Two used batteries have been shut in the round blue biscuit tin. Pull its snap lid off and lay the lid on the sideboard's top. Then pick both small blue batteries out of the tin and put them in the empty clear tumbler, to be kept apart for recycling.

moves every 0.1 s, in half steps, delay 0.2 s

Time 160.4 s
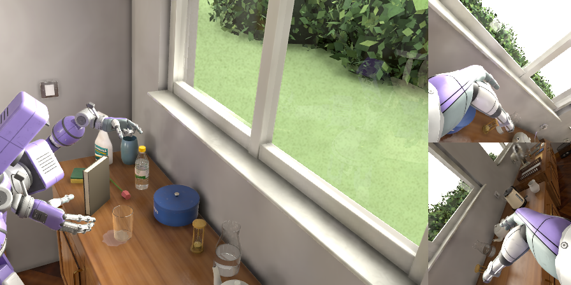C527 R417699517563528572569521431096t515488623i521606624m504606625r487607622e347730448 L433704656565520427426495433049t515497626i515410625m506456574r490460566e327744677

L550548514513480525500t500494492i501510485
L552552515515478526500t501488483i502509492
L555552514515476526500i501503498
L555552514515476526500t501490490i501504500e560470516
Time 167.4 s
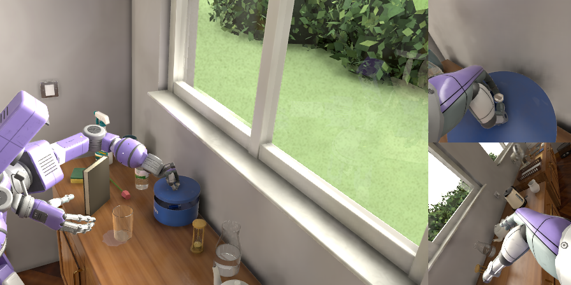C527 R417699517563528572569521431096t515488623i521606624m504606625r487607622e347730448 L482772667545589496491500400007t517471606i518442608m506455563r490457556e389718671

L488500426500512500500
L485500411500514500500
L482498404500514500500
L482498402499514502500
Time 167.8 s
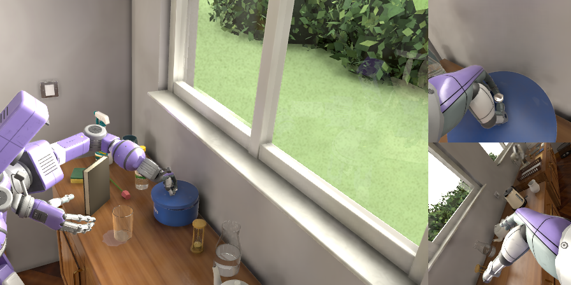C527 R417699517563528572569521431096t515488623i521606624m504606625r487607622e347730448 L480772653545589493484500401007t517471606i518442608m506455563r490457556e391717670

L481500401499516502500e530488476
L482500402500516500500e532492470
L481498399500516500500
L483500400499514502500
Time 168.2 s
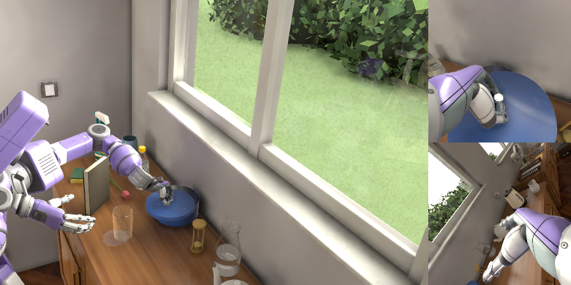C527 R417700517563528572569521431096t515488623i521606624m504606625r487607622e347730448 L476772632544589488473500404007t517471606i518442608m506455563r490457556e398715665

L482514404499514502500
L484530409500514500500
L487550427500512500500
L491566444498508499500
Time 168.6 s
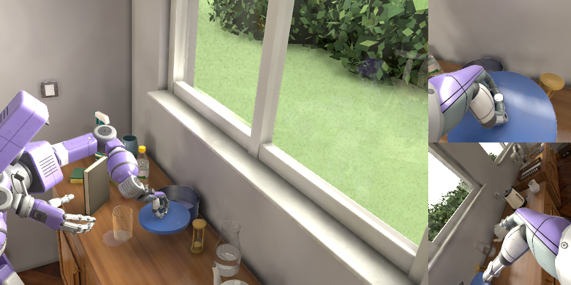C527 R417699517563528572569521431096t515488623i521606624m504606625r487607622e347730448 L472774611542589484463501407007t517471606i518442608m506455563r490457556e407712655

L494572467497506501500e523526471
L496572483
L498562495
L498556499e514510476
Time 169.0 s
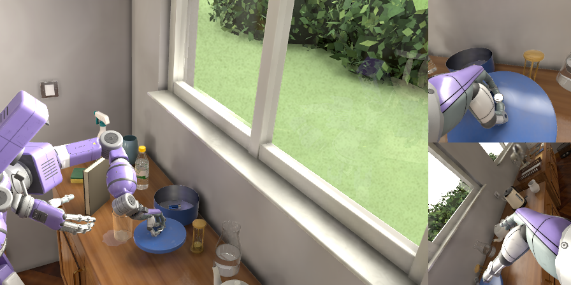C527 R417699517563528572569521431096t515488623i521606624m504606625r487607622e346730448 L471788600541589481458500409007t517471606i518442608m506455563r490457556e413716647

L499546502e514502478
L499538502e510510482
L499528502
L500516500
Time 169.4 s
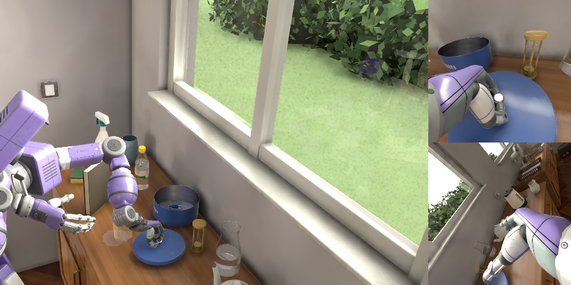C527 R417700517563528572569521431096t515488623i521606624m504606625r487607622e347730448 L470800600541589481458500409007t517471606i518442608m506455563r490457556e416719643

hold
L500500500
hold
hold
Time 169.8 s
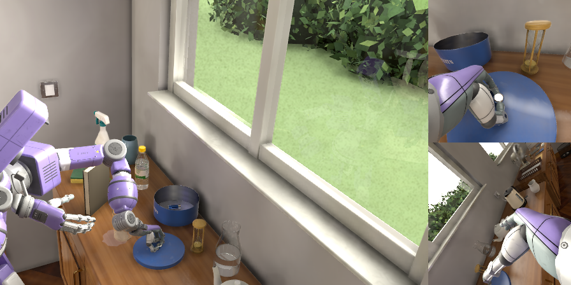C527 R417699517563528572569521431096t515488623i521606624m504606625r487607622e346730448 L470803600541589481458500409007t517471606i518442608m506455563r490457556e416720642

L500500500i501505497
Lt500499499i500502499
Lt500501500i500499500
Lt500502500i500499500
Lt500503500i500498500
Lt500503500i500498500
Lt499506501i499493500m500500502r500501501
Lt499506500i498489499m500501506r500501505
Lt499505500m500500506r500501505
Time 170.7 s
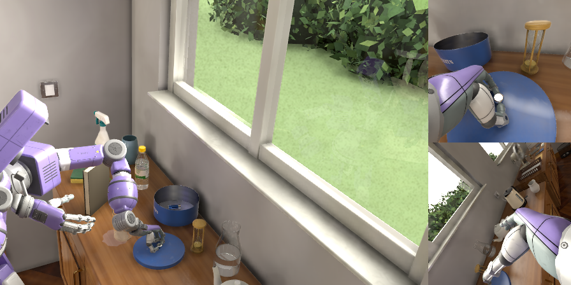C527 R417699517563528572569521431096t515488623i521606624m504606625r487607622e346730448 L470803600541589481458500409014t517475606i518438608m506455563r490457556e416720642

Li499497500m500500506r500501505
L500498500i500501500m500500505r500501505
L500486500502498501500m500501504r500501504
L500472500501496503500t500496500i500501500m500501503r500501503
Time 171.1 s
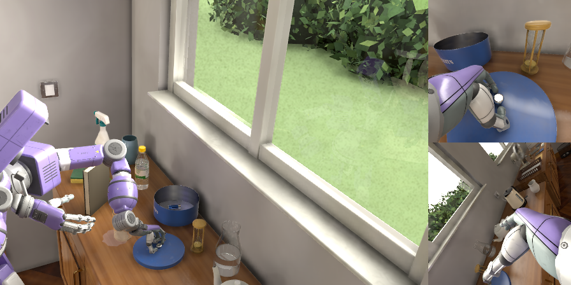C527 R417699517563528572569521431096t515488623i521606624m504606625r487607622e346730448 L470803600541589481458500409022t517480606i517430608m506456571r490459563e416720642

L501454498500494504500t500492499i501507498m500501500r500501500
L502440501501490507500t500498500i500500501m500500501r500500501
L503424503502488512500t500499500i500502500
L504416512501484513500i500497501
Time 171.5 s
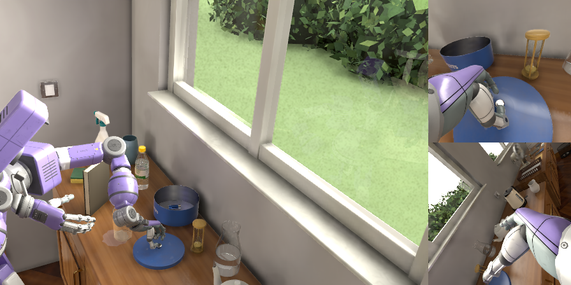C527 R417699517563528572569521431096t515488623i521606624m504606625r487607622e346730448 L470794600539591483462499407014t516474606i518434607m506457574r490460565e415715643

L506420537501478518500i500498500
L509436562502474522500
L511460583502474522500
L514484592502474522500
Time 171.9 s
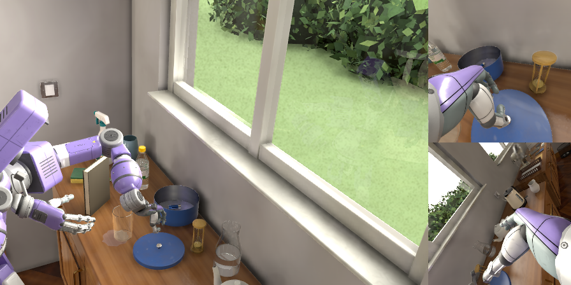C527 R417699517563528572569521431096t515488623i521606624m504606625r487607622e346730448 L471778608529595489477496403016t516475606i517431608m506457574r490460566e412708647

L514496601503472523500e487508521
L514498601503474523500e492512514
L514500601504474521500
L513498599502474520500
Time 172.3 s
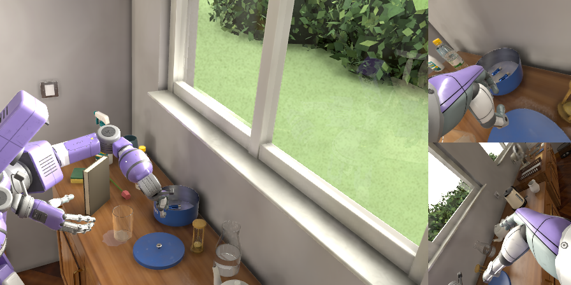C527 R417700517563528572569521431096t515488623i521606624m504606625r487607622e347730448 L473776628514599495497495400016t516475606i517431608m506457574r490460566e409709651

L511500593502474520500
L511502587503478519500
L510502580504480517500
L510504569503482514500e518504473
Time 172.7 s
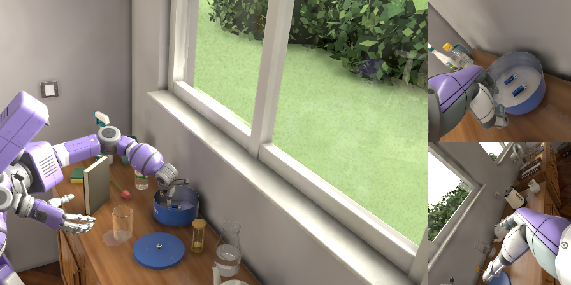C527 R417699517563528572569521431096t515488623i521606624m504606625r487607622e347730448 L475776648500600497516497401016t516475606i517431608m506457575r490460566e411710650

L508516553502486510500e519506471
L505530535502492505500e515518480
L503536519501496503500
L501532507
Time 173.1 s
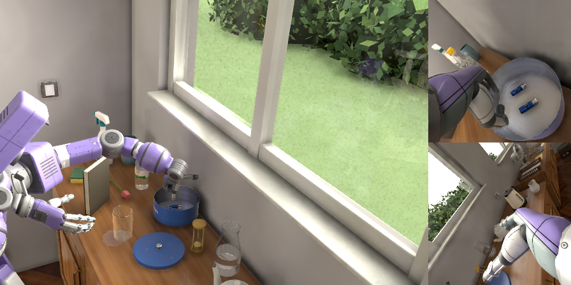C527 R417699517563528572569521431096t515488623i521606624m504606625r487607622e347730448 L476779660492600498526500403016t516475606i517431608m506457575r490460566e414712645

L500518500
hold
hold
hold
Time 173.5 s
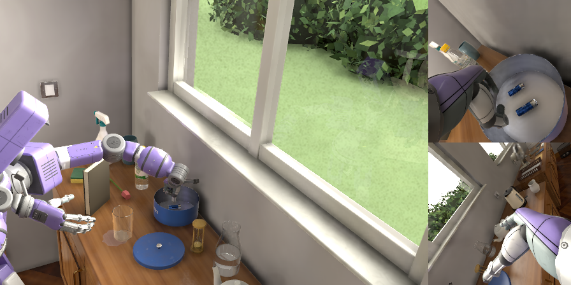C527 R417699517563528572569521431096t515488623i521606624m504606625r487607622e347730448 L477784661492600498526500404016t516475606i517431608m506457575r490460566e415714644

L501512498
L501524498
L502538496e511510483
L502548496
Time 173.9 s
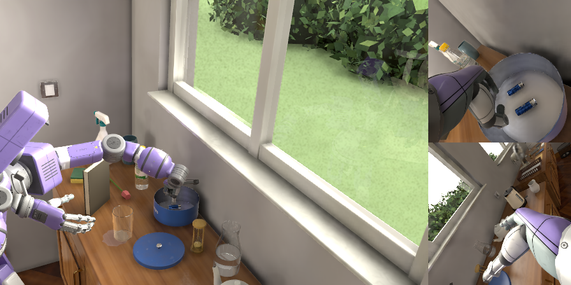C527 R417699517563528572569521431096t515488623i521606624m504606625r487607622e347730448 L477786661492600498526500404016t516475606i517431608m506457575r490460566e415715644

L499554497
L499558497
L501552498e512524477
L502546496
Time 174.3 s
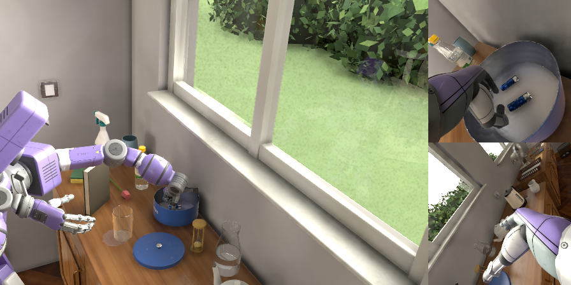C527 R417699517563528572569521431096t515488623i521606624m504606625r487607622e347730448 L477797660492600498526500404016t516475606i517431608m506457575r490460566e418720640

L501538498
L498532499
L500524500
L500516500e509506484
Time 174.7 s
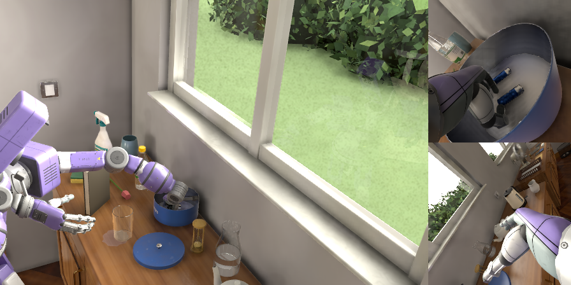C527 R417699517563528572569521431096t515488623i521606624m504606625r487607622e347730448 L477806660492600498526500404016t516475606i517431608m506457575r490460566e419725636

L500508500
Lt501500500
hold
hold
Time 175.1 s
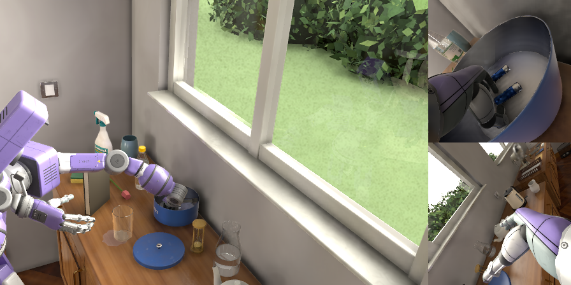C527 R417699517563528572569521431096t515488623i521606624m504606625r487607622e347730448 L477807660492600498526500404016t517475606i517431606m506457575r490460566e420725634

L501502498t501495500i500504501
hold
Li500504501
L500502500i500504501
hold
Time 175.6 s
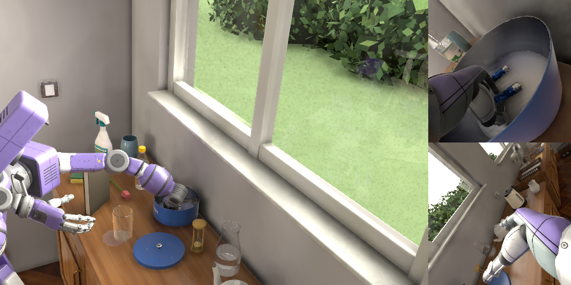C527 R417699517563528572569521431096t515488623i521606624m504606625r487607622e347730448 L477807660492600498526500404010t518470606i518435607m506457574r490460566e420725634

Lt500498501i501504501
Lt500498500i501504500
Lt500497500i501504501
Lt500501499i499500500
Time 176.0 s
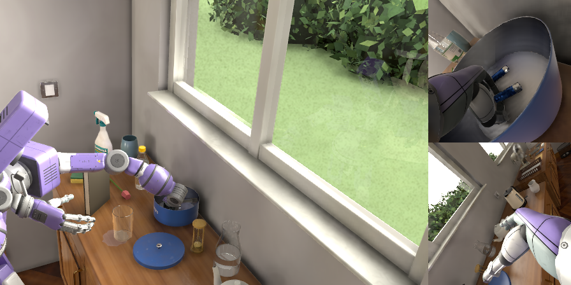C527 R417699517563528572569521431096t515488623i521606624m504606625r487607622e347730448 L477807660492600498526500404006t518469607i518438607m506457574r490460566e420725634

Lt500498499i500502499m500500498r500500498
Lt500496498i500504498m500500497r500500497
Lt501495498i501505498m500500497r500500497
Lt501495498i501506498m500500497r500500497
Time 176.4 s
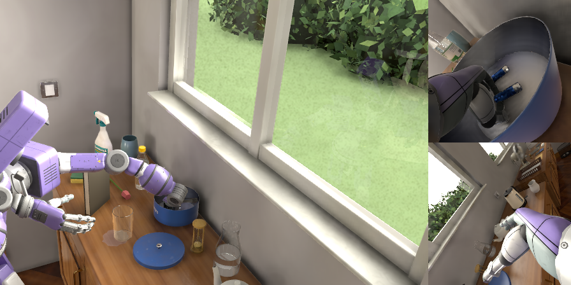C527 R417699517563528572569521431096t515488623i521606624m504606625r487607622e347730448 L477807660492600498526500404005t518468606i518439607m506457573r490460565e420725634

L501500498m500500497r500500497
L501488498t500495498m500500497r500500497
L501472498m500500497r500500497
L497452501m500500497r500499497
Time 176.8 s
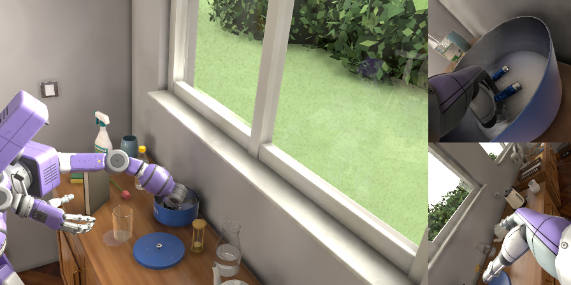C527 R417699517563528572569521431096t515488623i521606624m504606625r487607622e347730448 L477806659492600498526500403004t518467606i518440607m506457569r490460561e420724634

L496438500499500502500
L493424495500502504500t500495498m500500497r500499498
L489414491499502508500
L483406489498504510500
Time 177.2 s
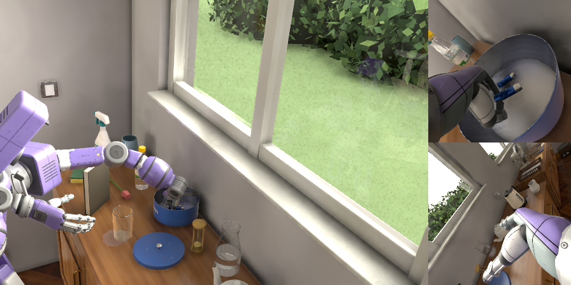C527 R417699517563528572569521431096t515488623i521606624m504606625r487607622e347730448 L476794659491600498526500403004t518467606i518440607m506457565r490458558e418715638

L479402487499504513500i501506498m500499498r500499499
L475404483498504514500
L468410478498506516500
L455422468498508521500
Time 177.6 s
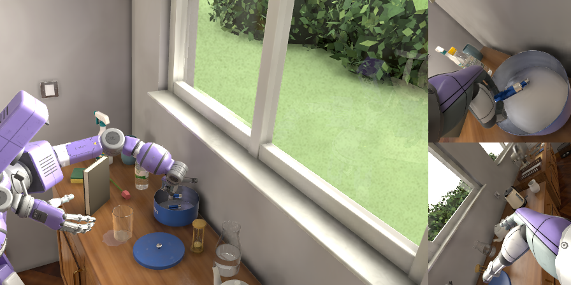C527 R417699517563528572569521431096t515488623i521606624m504606625r487607622e347730448 L472774656483598497523501403004t518467606i518440608m506456563r490457556e414704643

L441438460498508525500e481452505
L429462451497510529500e483446493
L423484446496510531500e488446482
L417498444496510531500e490450478
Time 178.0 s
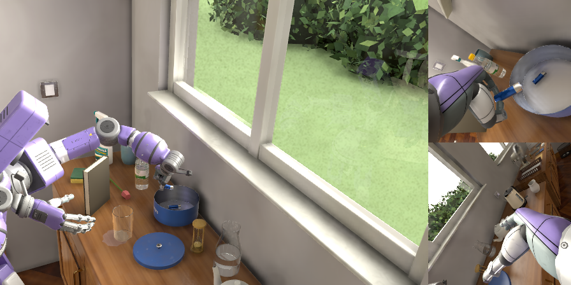C527 R417699517563528572569521431096t515488623i521606624m504606625r487607622e347730448 L459760648467594497516502401005t518467606i518440608m506456562r490457556e410694644

L419504445496510531500e492464482
L422506448497508529500
L429508453495508528500
L438506457496508524500
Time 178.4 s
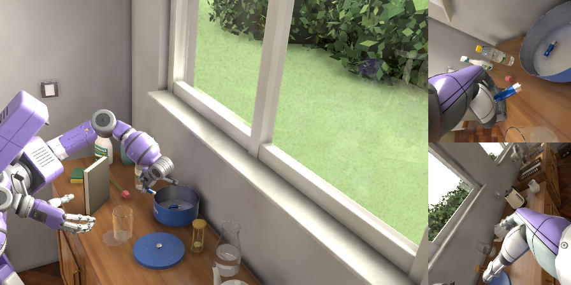C527 R417699517563528572569521431096t515488623i521606624m504606625r487607622e347730448 L441760637447585498508503400004t518467606i518440608m506456562r490457556e408686641

L442506458497506523500
L450506464497506518500
L456506471496506516500
L466504477497504512500
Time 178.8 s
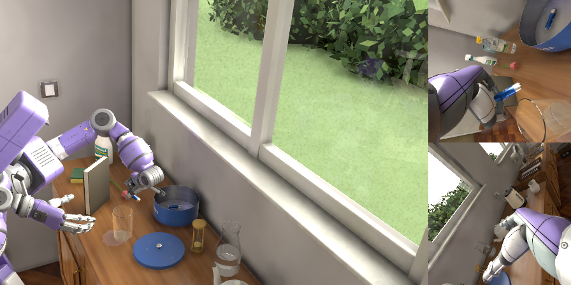C527 R417699517563528572569521431096t515488623i521606624m504606625r487607622e347730448 L428761628435576500502501400004t518467606i518440608m506456562r490457556e408685640

L473502482498502510500
L485500489
L495500496
L500500500499500502500
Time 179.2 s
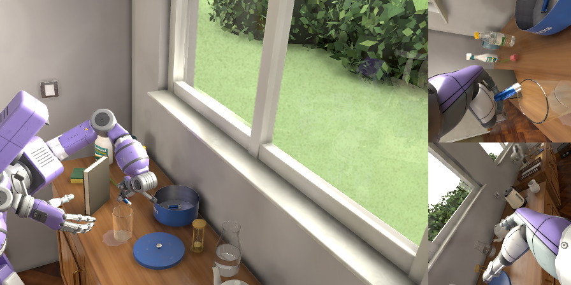C527 R417699517563528572569521431096t515488623i521606624m504606625r487607622e347730448 L422761625430571500500500400004t518467606i518440608m506456562r490457556e409685639

hold
hold
L501512498
L501524498
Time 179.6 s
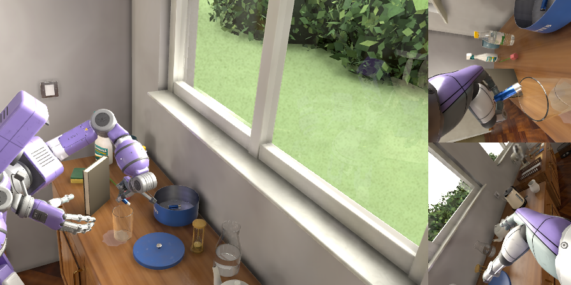C527 R417699517563528572569521431096t515488623i521606624m504606625r487607622e347730448 L422761625429570500500500400004t518467606i518440608m506456562r490457556e409685639

L502534496
L502538496
L501536498
L500530500
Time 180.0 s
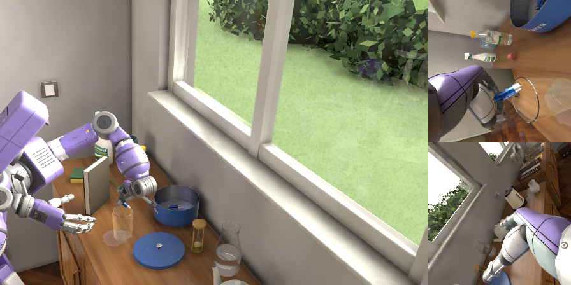C527 R417699517563528572569521431096t515488623i521606624m504606625r487607622e347730448 L423767624429570500500500400004t518467606i518440608m506456562r490457556e411688637

L500524500
L500518500
L501510498
L500504500501500498500
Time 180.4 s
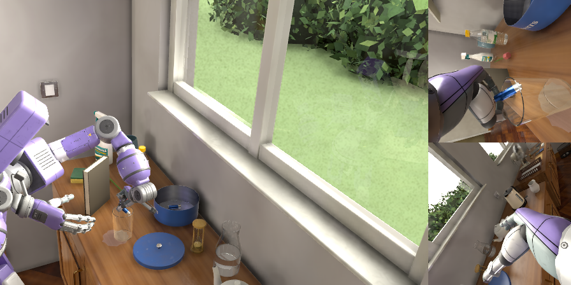C527 R417699517563528572569521431096t515488623i521606624m504606625r487607622e347730448 L423773624429570500500500400004t518467606i518440608m506456562r490457556e413690636

L500500500
hold
Lt500496499i501505498
Lt500499499i500502499
